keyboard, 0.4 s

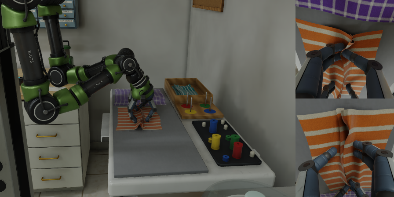R -16 483 1101, -4 100 -1, -99 -4 -12, 34, tips 0 -25 145, 12 26 146, -12 26 146. L -30 484 1230, -3 100 -1, 99 3 12, 0, tips 0 4 140, 12 -9 145, -12 -10 145. Base. Camera 513, 1 34 94, 100 -2 0

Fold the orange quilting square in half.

R> x12 thumb 0 9 -2 index 0 -6 -2 middle 0 -6 -2
